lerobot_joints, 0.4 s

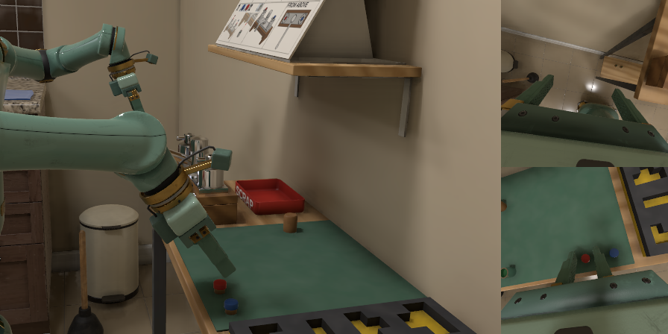R joints 125 95 -123 118 -130 58 15, 495 -466 50, 57 0 -82, 0 -100 0, 31. L joints 72 68 -48 129 113 -117 -87, 473 308 120, 34 0 -94, 0 -100 0, 110. Torso joints 228. Base. Camera 298 -1183 385, 30 92 -25, 95 -30 4
{"right_j1.pos": 124.9, "right_j2.pos": 95.2, "right_j3.pos": -122.6, "right_j4.pos": 117.8, "right_j5.pos": -129.7, "right_j6.pos": 58.3, "right_j7.pos": 15.3, "right_grip.pos": 28, "left_j1.pos": 72.2, "left_j2.pos": 68.3, "left_j3.pos": -47.7, "left_j4.pos": 129.3, "left_j5.pos": 112.7, "left_j6.pos": -117.4, "left_j7.pos": -87.2, "left_grip.pos": 100, "t1.pos": 228.4, "forward.pos": 0.0, "left.pos": 0.0, "turn_left.pos": 0.0}

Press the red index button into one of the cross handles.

{"right_j1.pos": 124.2, "right_j2.pos": 94.6, "right_j3.pos": -123.2, "right_j4.pos": 117.6, "right_j5.pos": -130.3, "right_j6.pos": 57.1, "right_j7.pos": 16.7, "right_grip.pos": 28, "left_j1.pos": 72.2, "left_j2.pos": 68.3, "left_j3.pos": -47.7, "left_j4.pos": 129.3, "left_j5.pos": 112.7, "left_j6.pos": -117.5, "left_j7.pos": -87.2, "left_grip.pos": 100, "t1.pos": 228.4, "forward.pos": 0.0, "left.pos": 0.0, "turn_left.pos": 0.0}
